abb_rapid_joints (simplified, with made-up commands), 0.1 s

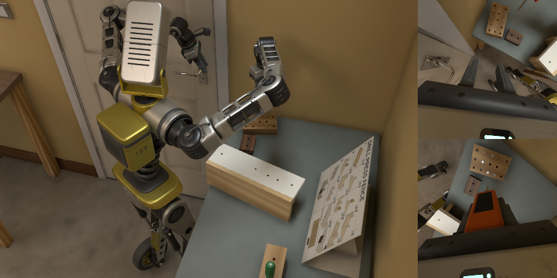R joints 114 22 -113 79 -65 82 -24, 507 -109 276, -1 0 -100, 96 -27 -1, 42. L joints 118 54 -100 123 -79 68 25, 406 126 319, 29 -31 -91, -71 -71 1, 36. Torso joints 473. Base. Camera -538 -1006 1445, 44 53 -73, 73 -68 -5
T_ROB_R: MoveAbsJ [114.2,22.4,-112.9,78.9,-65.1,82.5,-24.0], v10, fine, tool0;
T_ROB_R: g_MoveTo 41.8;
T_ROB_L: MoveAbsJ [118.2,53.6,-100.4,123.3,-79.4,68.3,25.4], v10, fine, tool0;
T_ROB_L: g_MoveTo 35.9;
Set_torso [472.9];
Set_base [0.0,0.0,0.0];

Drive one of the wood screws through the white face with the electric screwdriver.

T_ROB_R: MoveAbsJ [110.3,17.2,-113.8,74.0,-66.1,79.1,-23.5], v300, fine, tool0;
T_ROB_R: g_MoveTo 31.8;
T_ROB_L: MoveAbsJ [118.3,53.6,-100.4,123.3,-79.3,68.4,25.4], v10, fine, tool0;
Set_torso [472.1];
Set_base [-0.1,0.0,0.0];
